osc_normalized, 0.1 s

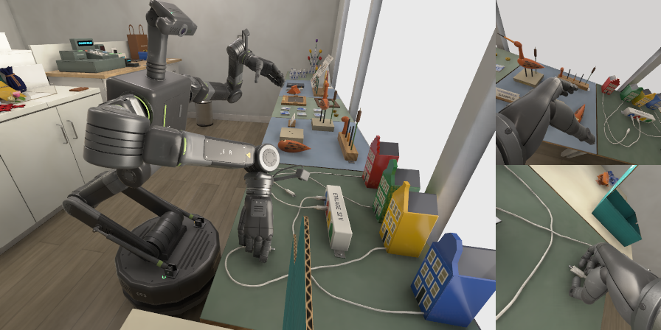R 546 -393 -4, 0 0 -100, 15 -99 0, 12, tips 17 28 107, 18 66 108, 6 44 74, -10 40 66, -22 39 60. L 452 240 283, 36 -72 -59, -88 -48 5, 96, tips 15 12 123, 21 -106 124, 4 -106 125, -13 -107 122, -28 -104 102. Base. Camera 603 -802 456, -20 86 -48, 97 23 1

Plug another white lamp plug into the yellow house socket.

[0.000, 0.000, 0.000, 0.000, 0.000, 0.000, 0.90, 0.000, 0.006, 0.000, 0.000, -0.006, 0.000, 0.000, 0.000, 0.000, 0.000, 0.000, 0.000, 0.000, 0.000, 0.000, 0.000, 0.000, 0.000, 0.000, 0.000, 0.000, -1.00, 0.000, 0.000, 0.000, 0.000, 0.000, 0.000, 0.000, 0.000, 0.000, 0.000, 0.000, 0.000, 0.000, 0.000, 0.000, 0.000, 0.000, 0.000]
